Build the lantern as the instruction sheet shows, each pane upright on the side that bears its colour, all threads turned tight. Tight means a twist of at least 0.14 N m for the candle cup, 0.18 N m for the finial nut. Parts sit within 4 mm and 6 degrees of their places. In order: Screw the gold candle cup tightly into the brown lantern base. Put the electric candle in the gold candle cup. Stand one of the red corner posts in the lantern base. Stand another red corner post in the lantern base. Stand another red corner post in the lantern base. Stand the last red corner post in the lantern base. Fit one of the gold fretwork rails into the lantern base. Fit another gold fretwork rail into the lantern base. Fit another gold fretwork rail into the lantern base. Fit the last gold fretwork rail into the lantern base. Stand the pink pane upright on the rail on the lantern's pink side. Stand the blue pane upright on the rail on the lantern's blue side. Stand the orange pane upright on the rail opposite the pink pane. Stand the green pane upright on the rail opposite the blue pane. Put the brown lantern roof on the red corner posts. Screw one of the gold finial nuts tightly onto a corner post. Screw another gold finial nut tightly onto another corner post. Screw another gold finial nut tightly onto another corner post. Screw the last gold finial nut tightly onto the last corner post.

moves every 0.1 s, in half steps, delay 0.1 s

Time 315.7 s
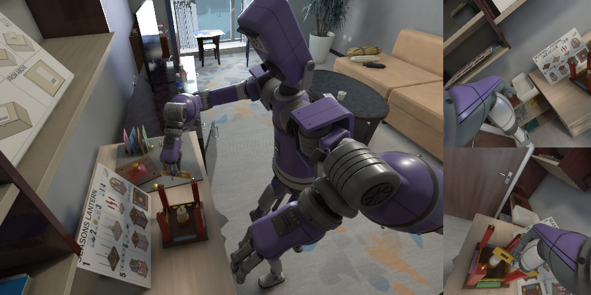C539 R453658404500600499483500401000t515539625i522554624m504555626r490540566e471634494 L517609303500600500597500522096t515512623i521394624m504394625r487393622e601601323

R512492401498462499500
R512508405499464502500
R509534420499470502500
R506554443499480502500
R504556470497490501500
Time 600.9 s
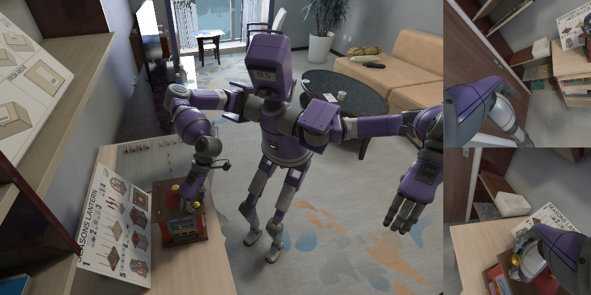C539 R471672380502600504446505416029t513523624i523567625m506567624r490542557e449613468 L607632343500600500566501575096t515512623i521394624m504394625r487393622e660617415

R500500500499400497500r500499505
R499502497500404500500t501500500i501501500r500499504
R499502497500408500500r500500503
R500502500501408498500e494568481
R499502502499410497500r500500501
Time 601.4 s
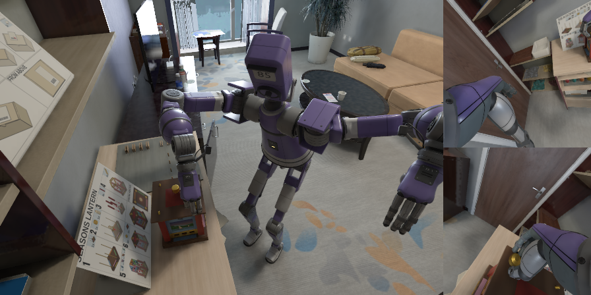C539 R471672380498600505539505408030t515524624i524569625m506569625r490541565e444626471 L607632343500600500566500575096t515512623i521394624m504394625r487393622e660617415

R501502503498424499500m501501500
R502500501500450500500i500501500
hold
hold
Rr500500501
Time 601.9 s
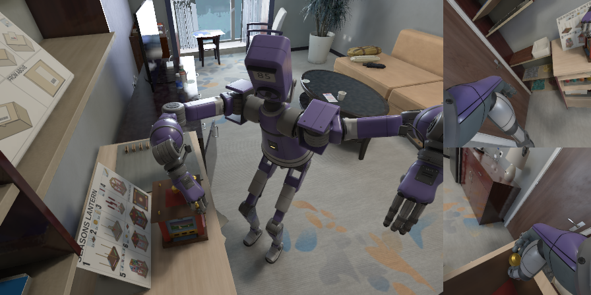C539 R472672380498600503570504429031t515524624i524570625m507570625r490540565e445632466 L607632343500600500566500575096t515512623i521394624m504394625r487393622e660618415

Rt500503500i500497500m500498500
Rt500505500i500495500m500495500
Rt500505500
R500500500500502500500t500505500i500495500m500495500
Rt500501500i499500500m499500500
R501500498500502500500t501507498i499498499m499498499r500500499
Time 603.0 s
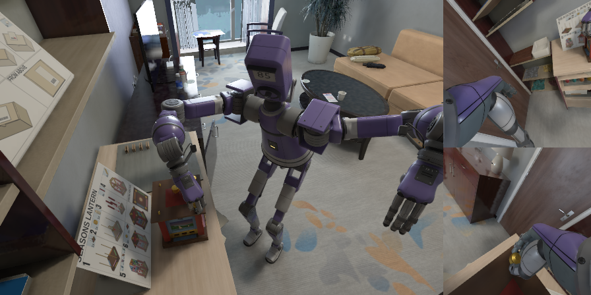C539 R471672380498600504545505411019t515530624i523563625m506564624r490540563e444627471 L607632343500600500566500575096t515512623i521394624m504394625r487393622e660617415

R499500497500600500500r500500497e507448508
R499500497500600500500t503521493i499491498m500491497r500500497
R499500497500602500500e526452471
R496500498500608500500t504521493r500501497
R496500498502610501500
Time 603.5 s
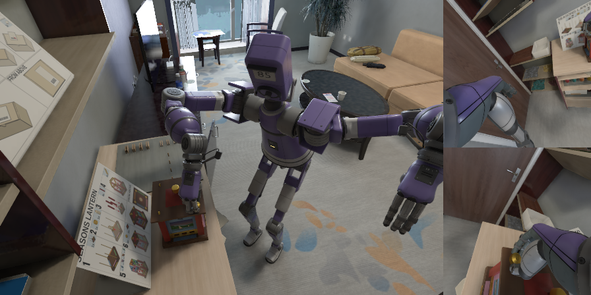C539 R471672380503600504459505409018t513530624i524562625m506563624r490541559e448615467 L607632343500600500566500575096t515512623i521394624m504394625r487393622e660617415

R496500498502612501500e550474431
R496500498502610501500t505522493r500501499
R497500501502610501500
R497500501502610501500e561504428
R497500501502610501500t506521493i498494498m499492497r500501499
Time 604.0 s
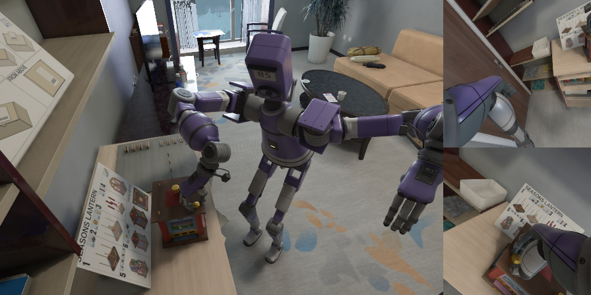C539 R471672380505600500401505485018t513529624i524561625m506563624r490542556e462612449 L607632343500600500566500575096t515512623i521394624m504394625r487393622e660617415

R497500501504604502500e566504439
R499500502503590499500
R499500502502560501500e538508470
R499500502503530499500
hold
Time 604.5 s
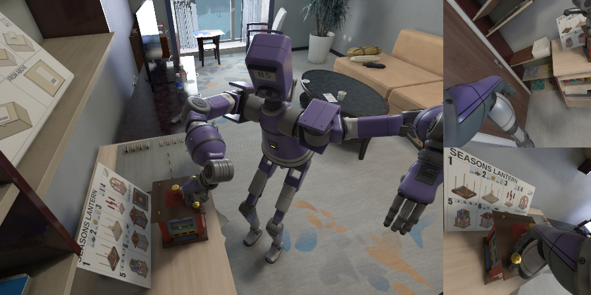C539 R471672380503600497417504555018t515529624i523562625m505563624r490543555e473614439 L607633343500600500566500575096t515512623i521394624m504394625r487393622e660618415

hold
R497500501
Rt502510498i499497499m500497499
R497500501500494500500t500499500i500501500m500501500
R497500501500468500500
R498500499501438498500t500499500i500502500m500502500
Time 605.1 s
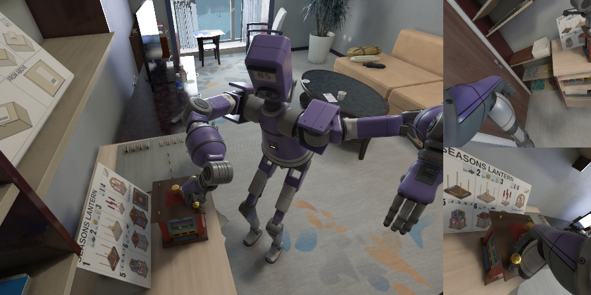C539 R471672380503600497415504553021t515527624i523563625m505564625r490543555e472613440 L607632343500600500566500575096t515512623i521394624m504394625r487393622e660618415

R500500500501414498500t500499500i500503500m500502500e457474546
R500500500501400498500t500498499i500504500m500504500
R499500502501392498500t499498499i500504500
R502502501501390498500i500502500e439494572
R503500499500390500500
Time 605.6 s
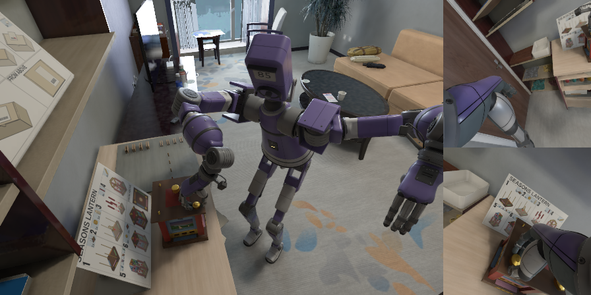C539 R471672380504600501404505472028t516524624i523567625m505567624r490543555e458609455 L607632343500600500566500575096t515512623i521394624m504394625r487393622e660617415

R503500499500390500500
R502500501501390498500i500501500m500501500r500498504e450522569
R500500500501390498500t500500501r500499505
R500500500499396497500i501502501m501501501r500499505
R500502500499404497500m501501501r500499506
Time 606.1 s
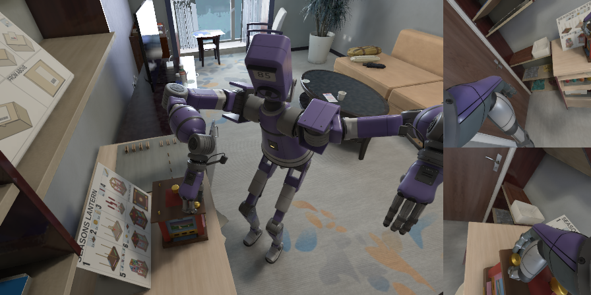C539 R471672380501600505471505404030t515523624i523568625m505569624r490542559e446616471 L607632343500600500566501575096t515512623i521394624m504394625r487393622e660617415

R500502500499406497500r500499505
R501502498498406499500r500499504
R500502500500410500500e498562477
R502502501500414500500
R502502501500434500500
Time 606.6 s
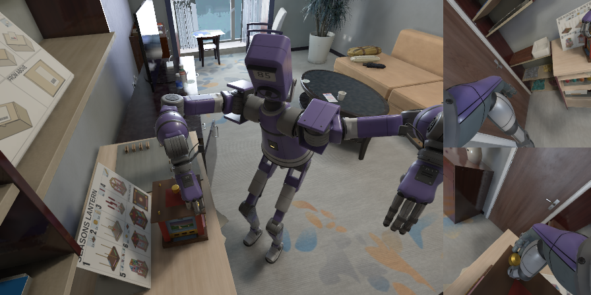C539 R471672380498600504552504415031t515524625i524569626m506569625r490540565e444630469 L607632343500600500566500575096t515512623i521394624m504394625r487393622e660617415

R502502501500466500500
hold
Ri500501500
R498500499500500500500
Ri499501500
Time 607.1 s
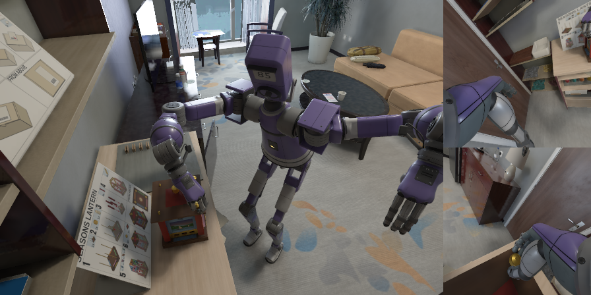C539 R472672380498600503570504428031t515524625i524570625m506569625r490540565e445632466 L607632343500600500566500575096t515512623i521394624m504394625r487393622e660617415

hold
Rt500506500i500495500m500495500r500500501
hold
R500502500500502500500t500506500i501495500m500495500
Rt500502500i500499500m500499500
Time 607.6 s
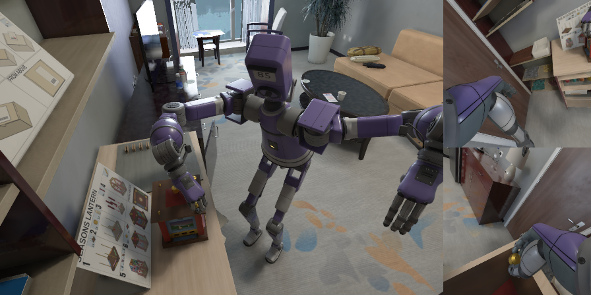C539 R471672380498600503569504428023t515528625i524565626m506565625r490540566e445632466 L607632343500600500566500575096t515512623i521394624m504394625r487393622e660617415

Rt500509498i499497499m500497499r500500499
R500500500502502501500t501517495i499493498m500494497r500500497
R500500500502516501500t502523492i499490497m500491496
R501500498500544500500t502521493r500500497e491476527
R501500498500570500500t503522493i498489497m499491497r500500497
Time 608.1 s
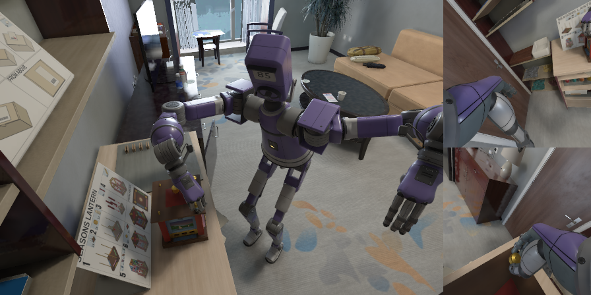C539 R471672380498600504558505418018t514530624i524564625m506563624r490540563e444630469 L607632343500600500566500575096t515512623i521394624m504394625r487393622e660617415

R501500498500586500500t504519494i498491498
R499500497500594500500t504516495i498492498m500494498r500500497
R498500499500598500500t504517495m500494498r500500497
R498500499500602500500e521450481
R498500499500606500500t504516495i499493498m500495498r500501497
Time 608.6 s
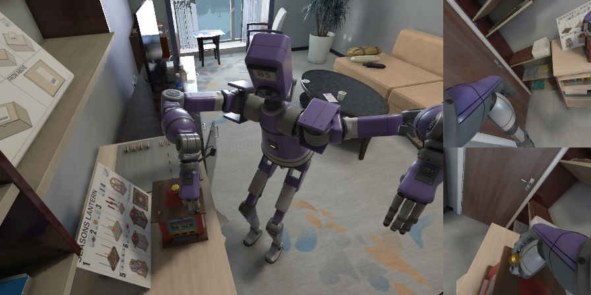C539 R471672380502600505477505403018t514530624i524563625m506562625r490540559e446618471 L607632343500600500566500575096t515512623i521394624m504394625r487393622e660617415

R498500499500608500500t504515495
R498500499502610501500t504515496i499494498m500496498e546470436
R498500499502610501500t504514496r500501499
R498500499502610501500t504515496
R498500499502610501500e561496428
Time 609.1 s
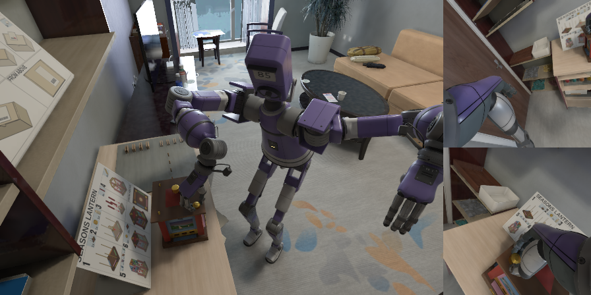C539 R471672380505600501407505464018t514529624i524563625m506562624r490542556e457612455 L607632343500600500566500575096t515512623i521394624m504394625r487393622e660617415

R497500501502612501500t504517495i499494498r500501499
R497500501502610501500
R497500501503596499500e556512447
R497500501501580498500t505518494i499494498e550504458
R497500501500550500500t505519494m500495498
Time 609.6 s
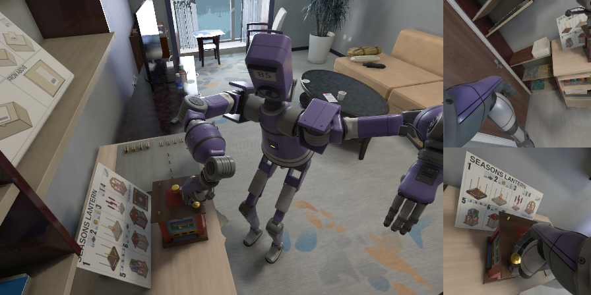C539 R471672380504600498413505550018t514529624i524563625m506562624r490543555e472614440 L607632343500600499566500575096t515512623i521394624m504394625r487393622e660617415

Ri499493498
Rt506520494
Rt506521493i498492498m500494498
Rt505516496i499494499m500496499
Rt501505499i500498500m500499500
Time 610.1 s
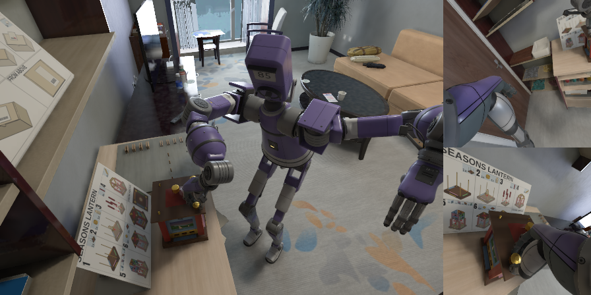C539 R471672380503600497417504556018t514529624i524563625m506562624r490543555e473614439 L607632343500600500566500575096t515512623i521394624m504394625r487393622e660617415

R496500500501496498500t500499500i500501500m500501500
R496500498501470498500t500499500i500502500m500502500
R498500499501438498500t500499500i500503500m500502500e470476534
R500500500501412498500t501499500i500503500m500503500
R500500500501398498500t500497500i500504500m500504500
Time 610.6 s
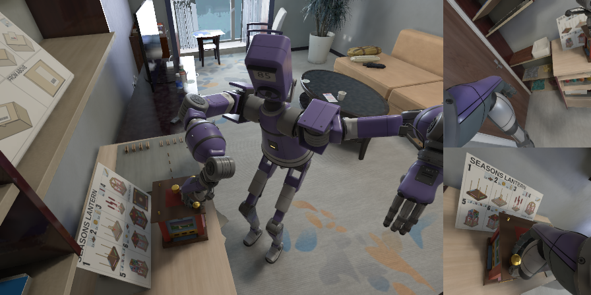C539 R471672380504600499402504520025t514525625i524565625m506564625r490543555e468610445 L607632342500600500566500575096t515512623i521394624m504394625r487393622e660617415

R501500498501394498500t500498499i500502500e443486565
R501500498501390498500
R503500499501392498500i500501500m500501500r500499502e441504573
R502502501499390497500m500501500r500499505
R502502501499390497500t501501500i500502500m500501500r500499505e449522571
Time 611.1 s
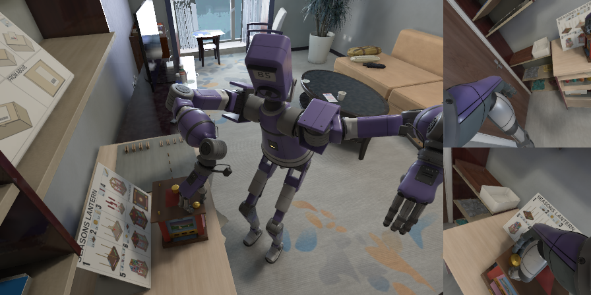C539 R471672380503600503428505431030t514523624i524568625m506568625r490542557e453610462 L607632343500600500566501575096t515512623i521394624m504394625r487393622e660617415

R500502500499390497500m500502500r500499505
R503500499501398498500m500501500r500499504
R501500498500402500500r500499503
R500502500498406499500
R500500500499406497500r500499502
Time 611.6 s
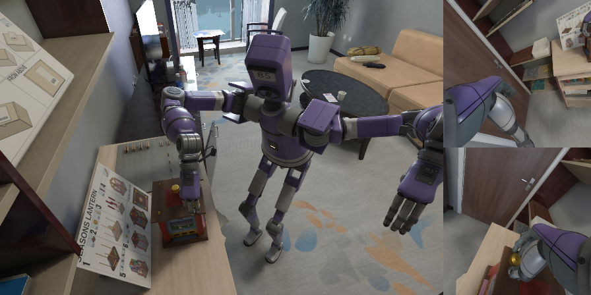C539 R472672380499600505513505401030t515524624i524569625m506569625r490541563e444621472 L607632343500600500566500575096t515512623i521394624m504394625r487393622e660617415

R500500500501408498500e498562477
R500502500500416500500
R502502501498434499500r500500501
R502500501498464499500
hold
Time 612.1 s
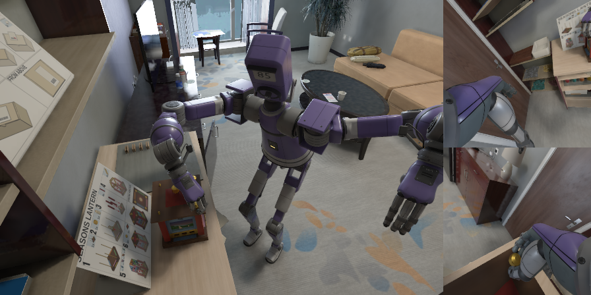C539 R472672380498600503570503428030t515524624i524569625m506569625r490540565e445632466 L607632342500600500566500575096t515512623i521394624m504394625r487393622e660617415

Rr500500501
hold
Rt500504500i500496500m500496500
hold
Ri500496500m500496500
R500500500499502502500t500499500i500496500m500496500
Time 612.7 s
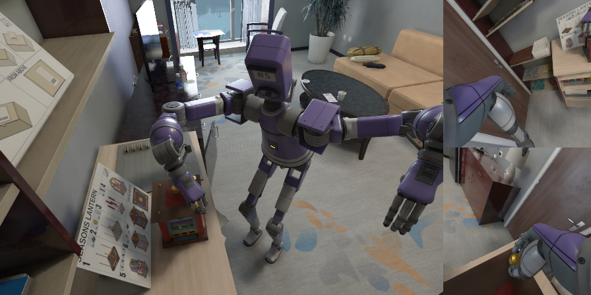C539 R472672380498600503570504428024t515527624i524565625m506566625r490540566e445632466 L607632343500600500566500575096t515512623i521394624m504394625r487393622e660617415

Rt500501500i500501500m500501500
R500500500500502500500t501508498i499498499m500498499r500500499
R498500499501516498500t502518496i499493498m500494498r500500497
R498500499500544500500t502523493i499490497m500490496
R501500498502570501500r500500497e491464531
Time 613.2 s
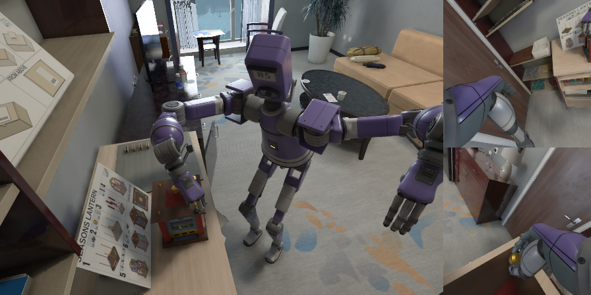C539 R471672380498600504558504418019t515529624i524563625m506563624r490540564e444630469 L607632343500600500566500575096t515512623i521394624m504394625r487393622e660617415

R499500497500588500500t502521493i498490497m499490496r500500497
R499500497500596500500r500500497
R498500499500600500500r500500497
R496500498500602500500m500491497r500500497e521450481
R496500498500602500500
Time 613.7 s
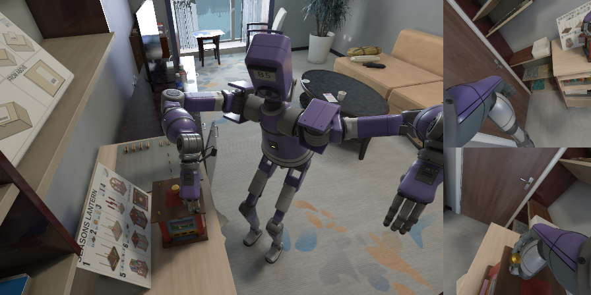C539 R471672380501600505477505403018t515529624i523562625m506563624r490540559e446618471 L607632343500600500566500575096t515512623i521394624m504394625r487393622e660617415

R496500498500608500500r500501498
R496500500500610500500e546472436
R496500500500610500500
R496500500500612500500t502522493r500501499e557488426
R496500500502608501500
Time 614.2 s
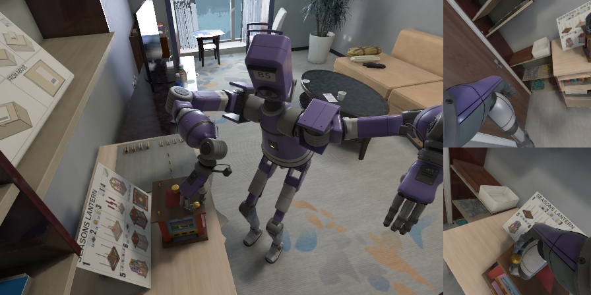C539 R471672380505600501406505465018t515529624i523562624m506562624r490541557e457612455 L607632343500600500566500575096t515512623i521394624m504394625r487393622e660617415

R496500503502608501500e562504430
R496500503502608501500i499493498r499501499
R498500504502598501500e556514446
R498500504501580498500t503521493i499494498m500492497r500501499e547508461
R498500504501548498500
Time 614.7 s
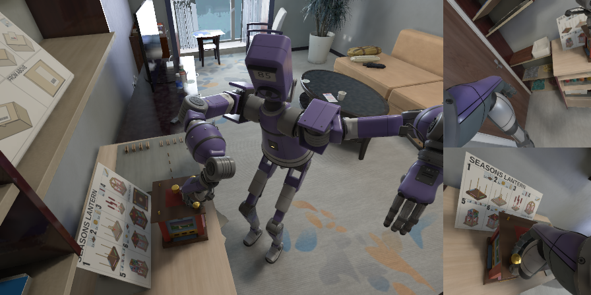C539 R471672380503600498413504550018t514529624i523561624m506563625r489543556e472614440 L607632342500600500566500575096t515512623i521394624m504394625r487393622e660617415

R498500504501518498500t504520494i499495499m500493497
Rt504519494
Rm499493497
Rt503514496i499497499m499495498
Rt501505499i500499499m500498499
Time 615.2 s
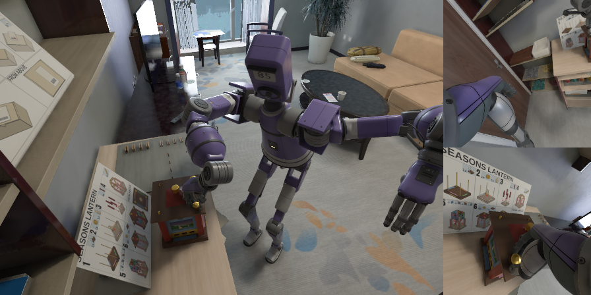C539 R471672380503600497418504556019t514528624i523561625m506563625r490543556e473614439 L607632342500600500566500575096t515512623i521394624m504394625r487393622e660617415

R499500502501494498500t500499500i500501500m501501500
R499500502501466498500t500499500m501502500
R500500500499432497500t500499500i500502500m500503500e467474535
R498500499499404497500t500499500i500503500m500503500
R500502500501388498500t499497499i500506500m500505500r500499502
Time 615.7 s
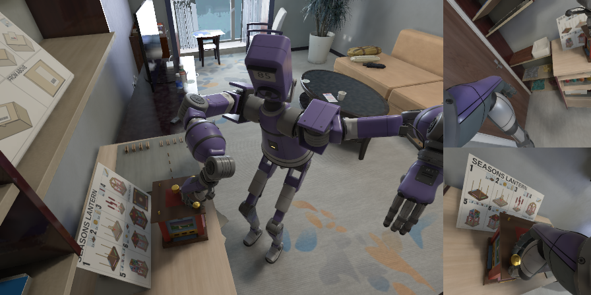C539 R471672380504600499402504518025t514524625i523563625m507565625r490543556e467610445 L607632343500600500566500575096t515512623i521394624m504394625r487393622e660617415

R503502499501380498500t500498499r500499505e435486575
R503500499501380498500t501499500i500504501r500497506
R503500499501394498500t501501500i500503500r500498506
R503502499499414497500i500502500r500499505e455514558
R501500498498448499500r500500504
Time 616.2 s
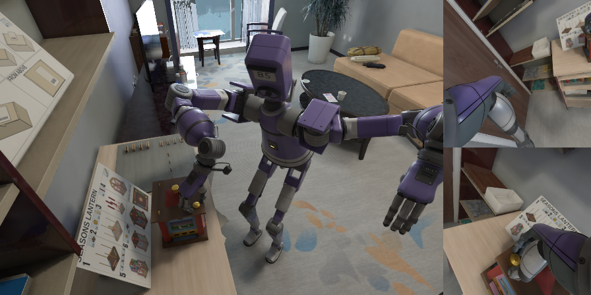C539 R471672380503600504430505429031t515523624i523569625m507569625r490540563e453610463 L607632343500600500566500575096t515512623i521394624m504394625r487393622e660617415

R500500500498480499500
hold
hold
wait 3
Rt500503500i500498500m499498500
Rt500508500i500493500m499496500
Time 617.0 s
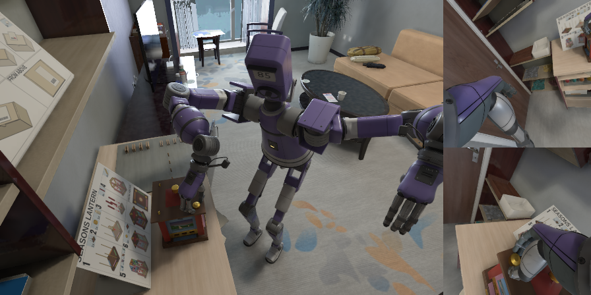C539 R471672380503600503436504423029t515525624i523569625m506568625r490540566e451611465 L607632343500600500566500575096t515512623i521394624m504394625r487393622e660617415

R500500500500502500500t500509500i500491500
Rt500499500i500496500m500496500
Ri500501500m500496500
R501500498500502500500m500496501
Rt500501500i500499500m500501500
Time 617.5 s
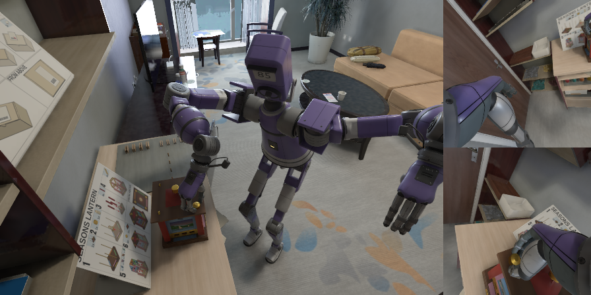C539 R471672380503600503435504424024t515525624i523565625m506563625r490540566e451611465 L607632343500600500566500575096t515512623i521394624m504394625r487393622e660617415

R500500500500506500500t501512498i499494499m500497499r500500499
R500500500500522500500t502519495i499491497m500494496r500500497
R500500500500542500500t501514496i499494498m500495497
R498500499500560500500t502516496i499493498m500494498r500500497
R498500499502568501500t504518495i499491498m500493498r500500497e538486456
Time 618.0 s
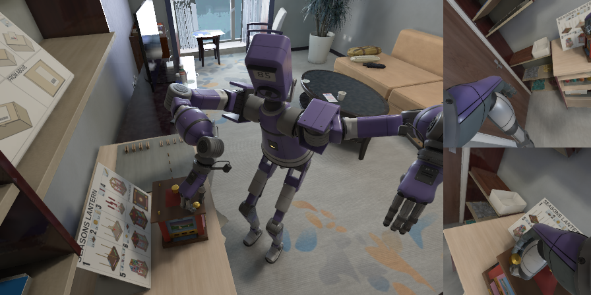C539 R471672380504600502417505444019t512529624i523563625m506562624r490540563e455610460 L607632343500600500566500575096t515512623i521394624m504394625r487393622e660617415

R500500500502574501500t506522493i499490497m500493497
R500500500500574500500t507525491i498489496m499492496r500500497
R498500499500574500500t508527489i498488495m499490495r500501497
R498500499502576501500t509528489i497487495e544508453
R498500499502576501500t510528489r500501498
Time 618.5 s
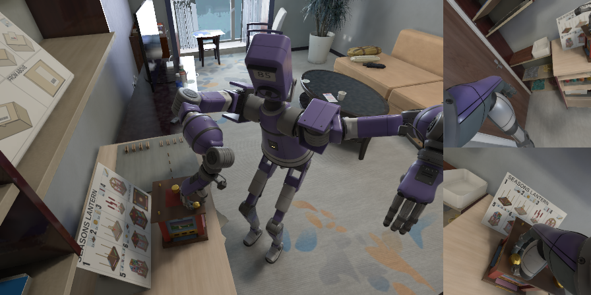C539 R471672380505600500400505507016t510530623i524561624m506561624r490541558e465610447 L607632343500600500566500575096t515512623i521394624m504394625r487393622e660617415

R498500499500574500500t511528489r500501498
R500500500500566500500
R499500502500556500500t513527490r500501499
R498500499500534500500
R498500499t515526490i498488496r500501499
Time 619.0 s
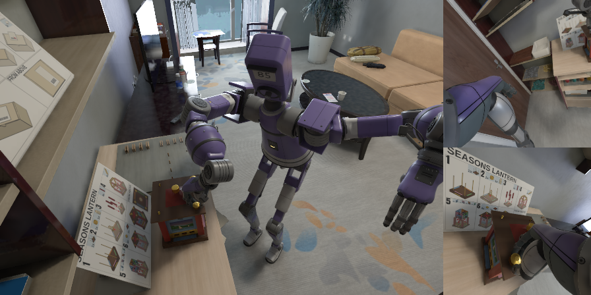C539 R471672380504600497417504556016t509530623i523561624m506562624r490542556e473615439 L607632343500600500566500575096t515512623i521394624m504394625r487393622e660617415

hold
Rt516525491i498489496m500490496
Rt512519494i498491497m500493497
Rt504506499i499497499m500497499
R496500498501494498500t499500500i500501500m499500500
R496500498501470498500t500499500i500501500m500501500e487484516
R499500497500442500500t501499500i500502500m500502500
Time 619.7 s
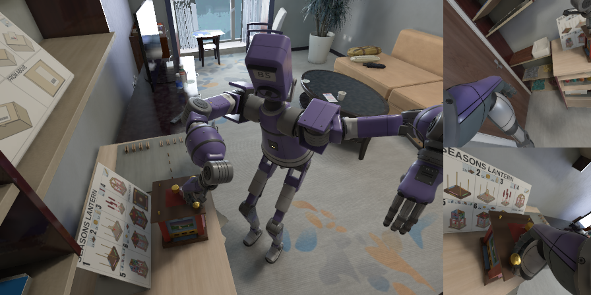C539 R471672380504600498416505553019t508529624i524562625m506563624r490543555e472614440 L607632343500600500566500575096t515512623i521394624m504394625r487393622e660617415

R499500497500418500500t501498500i500502500m500503500
R500500500500406500500t502495500i500505500m500506500r500499502e451478554
R500500500498412499500t504495500i500506500r500499505
R500500500498426499500t505497501m500503501r500499506
R501500498500456500500t504500501m500501501r500499505
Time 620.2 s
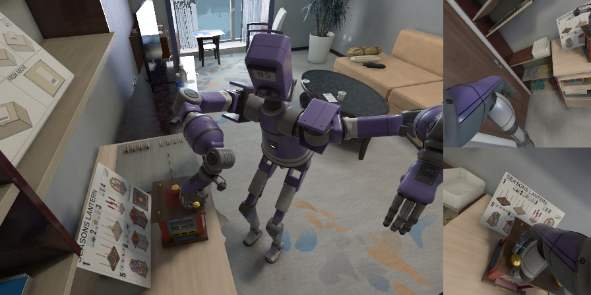C539 R471672380504600501402504483030t511523624i524568625m506569624r490542558e461609452 L607632343500600500566500575096t515512623i521394624m504394625r487393622e660617415

Ri500501501m500501501r500499505
Rr500499504
R500500500r500499503
Rt501500500r500499502
hold
